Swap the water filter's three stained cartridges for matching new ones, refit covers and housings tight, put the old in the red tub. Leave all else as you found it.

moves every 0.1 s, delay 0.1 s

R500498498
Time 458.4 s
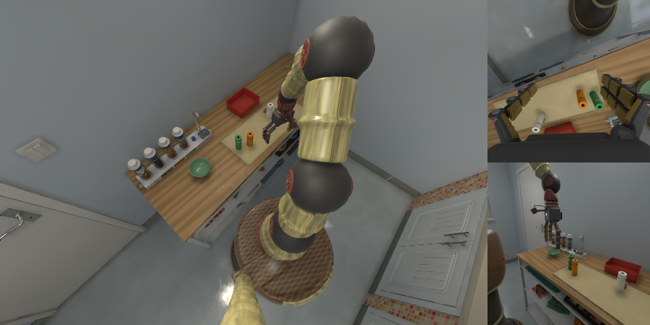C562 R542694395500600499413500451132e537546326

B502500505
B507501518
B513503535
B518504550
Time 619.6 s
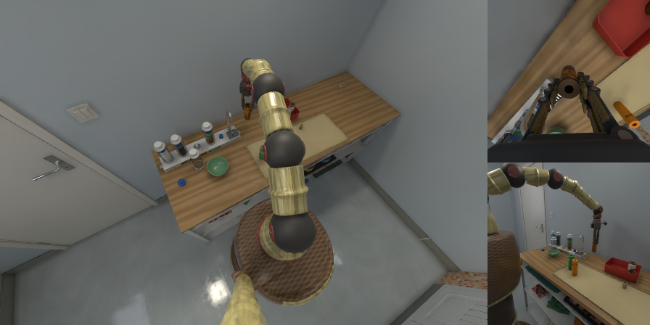C562 R503715466500600500597500474039e518603371

R499498499
hold
R499498498
R498498498
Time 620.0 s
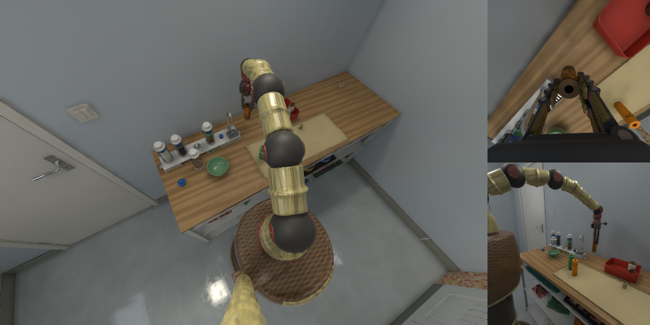C562 R503715466500600500597500474039e518603371

hold
hold
hold
B500498500
B500491500
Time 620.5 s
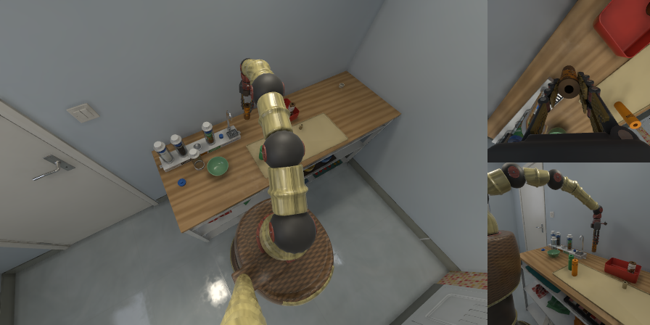C562 R503715467500600500597500474039e518603371

R500497498 B500481500
R502498499 B500470500
B500459500
B500451501
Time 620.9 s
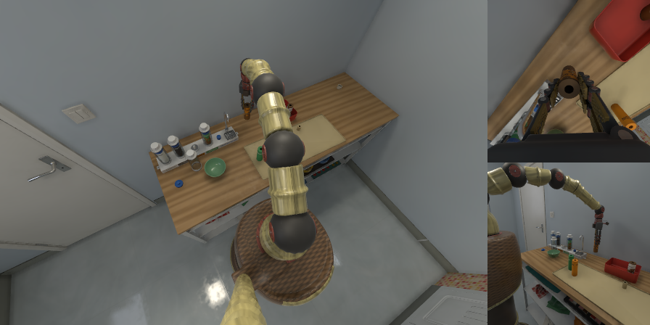C562 R504715467501600500597499474039e522603373

B500445501
B500441500
B501439500
B501440500
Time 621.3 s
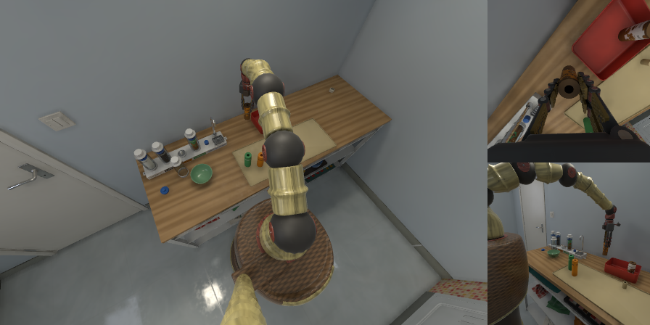C562 R503715467500600500597500474039e521603373

B500443500
B500448500
B500455500
B500465500
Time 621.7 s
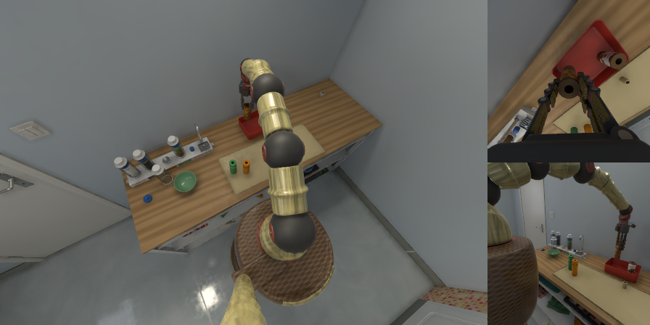C562 R502716466500600499597500474039e518603371

B500476500
B500487500
hold
hold
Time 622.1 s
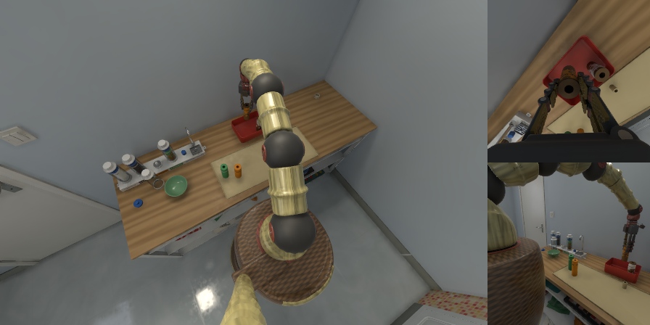C562 R501715466500600499597500474039e516603370

hold
hold
hold
R503503499
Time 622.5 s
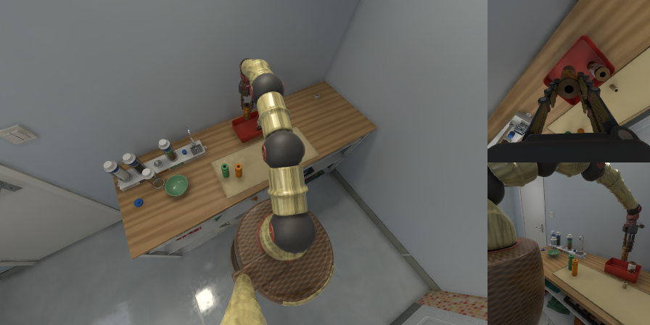C562 R503715467500600500597499474039e518603371

R504509498
R505521498
R504531499
R502537499
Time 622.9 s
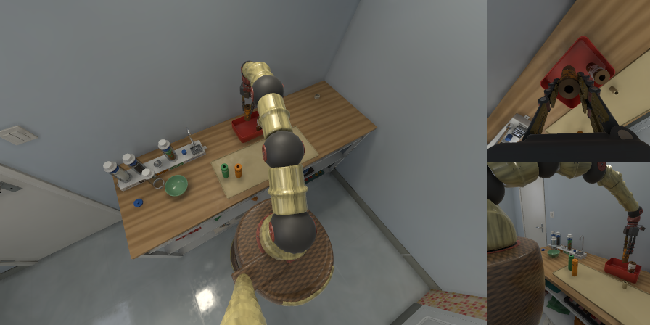C562 R504722467500600499597499474039e518610373

R501535499
R500525498
R500513497501500500518
R500504497
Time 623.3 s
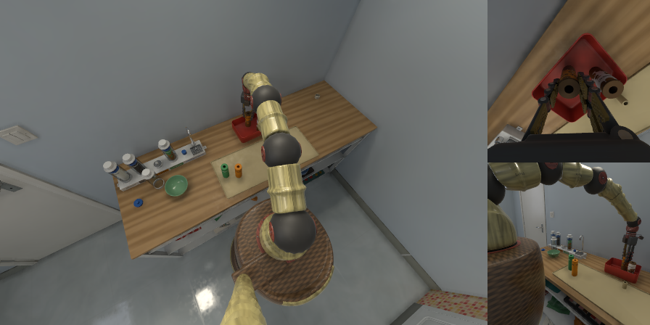C562 R505737467500600499597500474039e518618374

hold
hold
hold
hold
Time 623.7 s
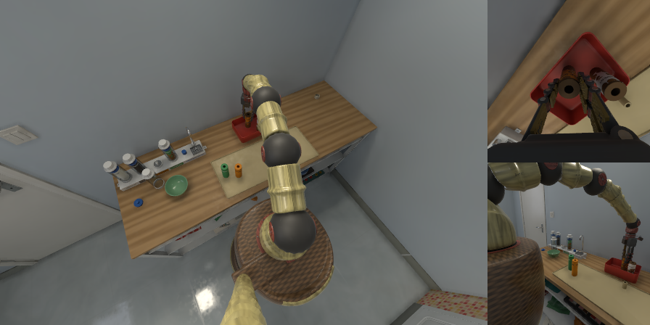C562 R505738467500600500597500474045e518619375

hold
hold
hold
hold
R500493498500500500506
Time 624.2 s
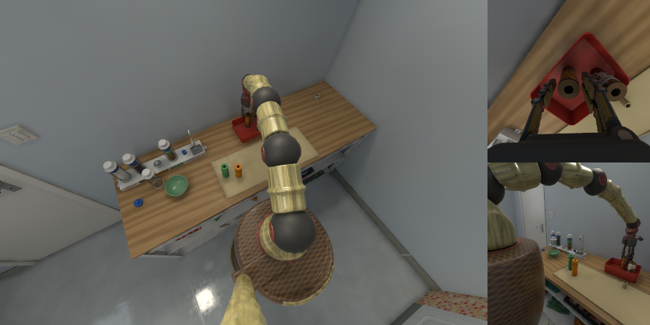C562 R505737467500600500597500474057e518618374

R500487498500501500500
R500477498500503500500
R499470497500503500500
R499467496500503500500
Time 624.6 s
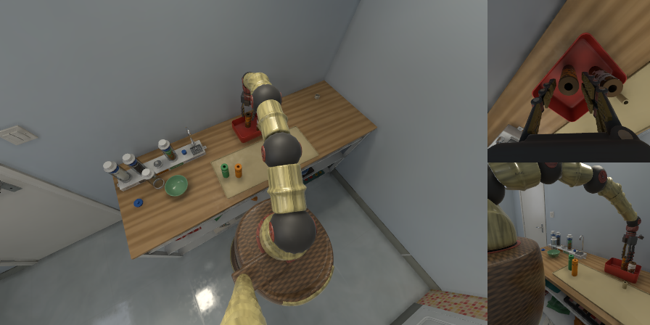C562 R505731467500600500596500472061e519612373

R499471491500503500500
R497476480500503500500
R494479467500503500500
R492484455500503500500
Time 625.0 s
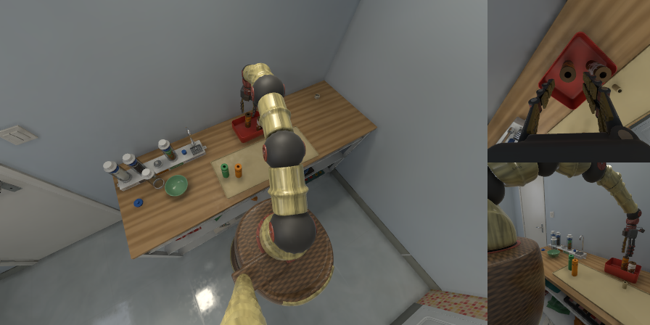C562 R504720461500600500594500467063e518597367

R491489449499503500500
R491494445499502500500
R492497446499503499500
R492499446499503499500
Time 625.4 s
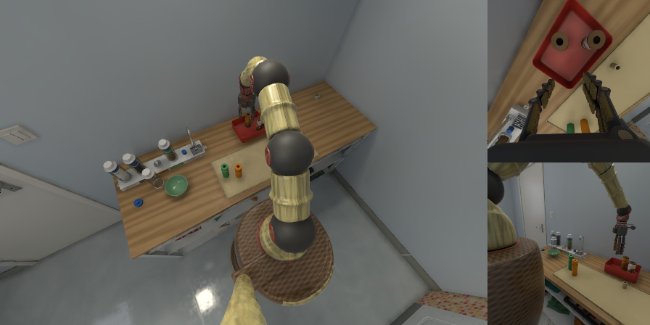C562 R500717440500600501593500463063e516580357

R491500446499502500500
R491501445499502500500
R491502445499502500500
R491503445499502500500
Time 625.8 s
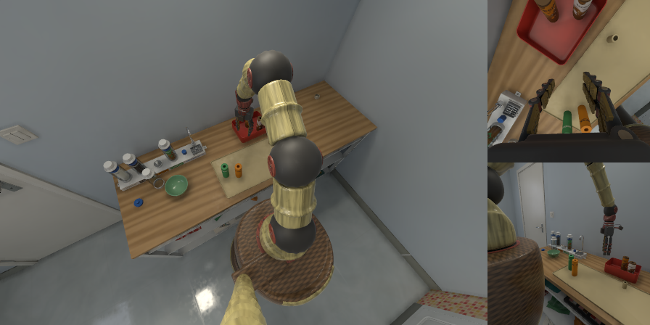C562 R497717416501600501592500460063e514569346

R492504446
R492505446499501500500
R492505446
R493503447
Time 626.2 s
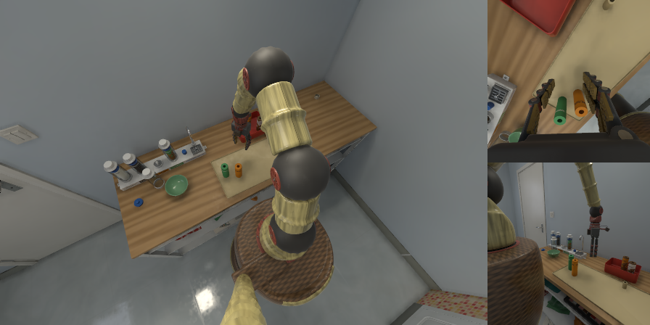C562 R493720393501600500591499458063e511563336

R493501449
R494500456
R495501464
R497501476
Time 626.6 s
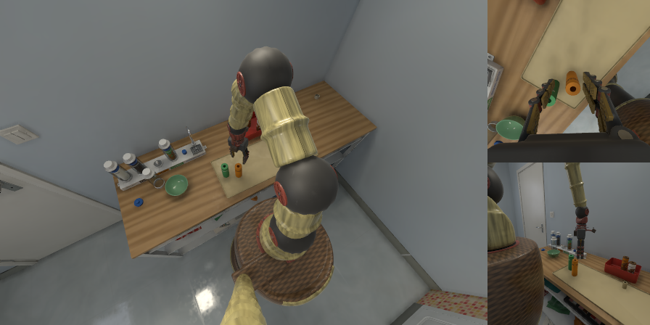C562 R490721374501600501591499458063e509559328

R499500486499499501500
R501500493
hold
R501498500
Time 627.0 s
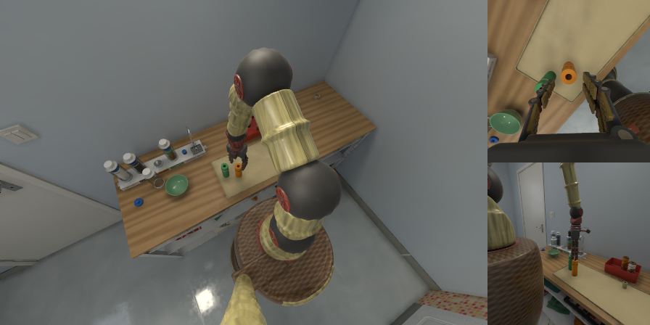C562 R490722368500600500591500459063e508558327

hold
hold
hold
R502499500
hold
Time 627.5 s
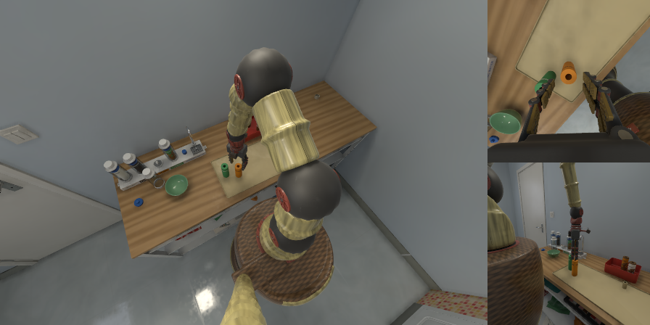C562 R490722368500600499591500459063e508558327

R502499500
hold
hold
hold
R501502499
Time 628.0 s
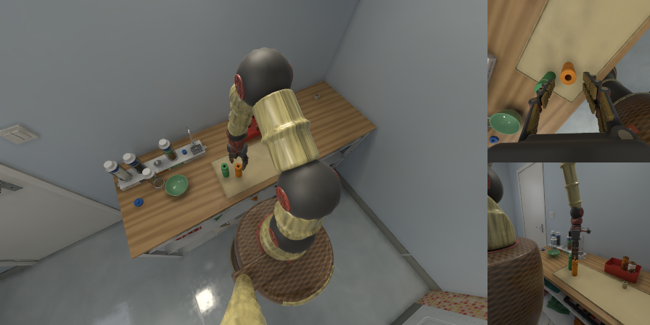C562 R490722368500600499591500459063e508558327

R501507500
R501515500
R501521500
R501524500
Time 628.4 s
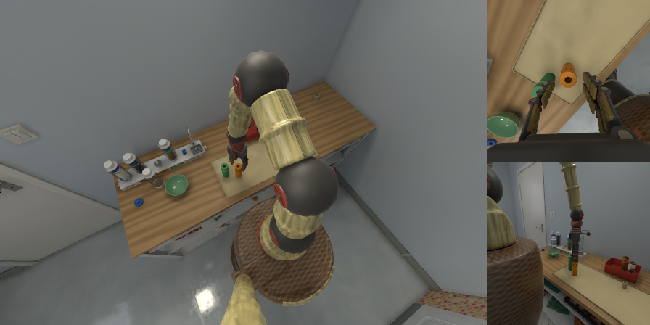C562 R490729368500600499591499459063e507563331

R501523500
R501517499
R501509499
R501503499
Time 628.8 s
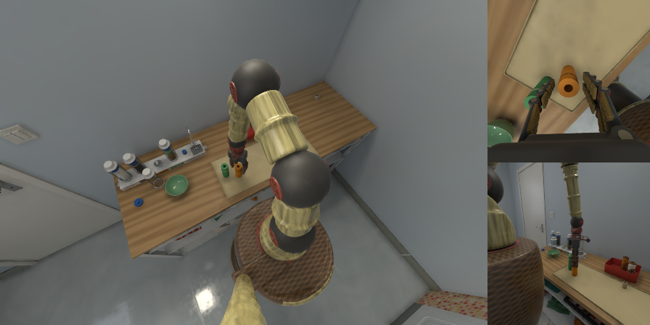C562 R490737368500600499591499459063e505569335

hold
hold
R501498500500500500460
R501498500500500500460
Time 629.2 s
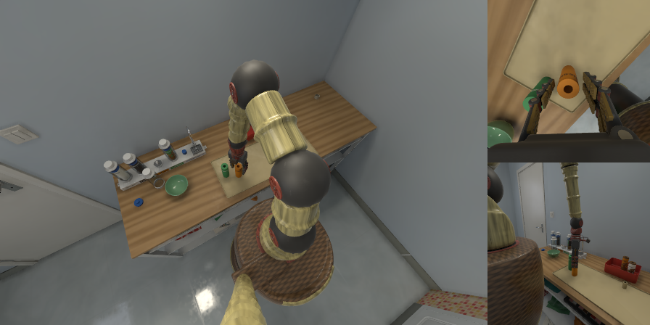C562 R490737368500600499591499459063e505570336

R501499499500500500460
hold
R500498499500500500460
R500498500500500500460
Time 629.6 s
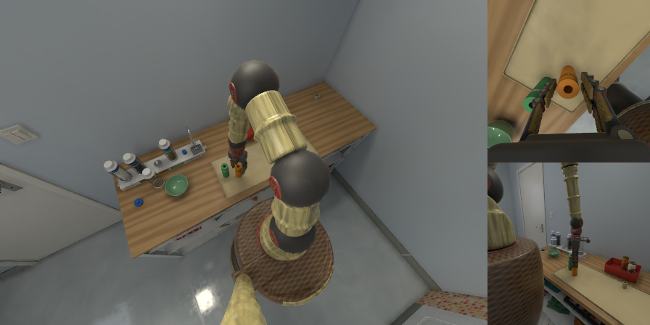C562 R490737368500600499591499459047e505570336

R501498500500500500460
R501499499500500500490
R501499499501500500490
R501499499501500500490
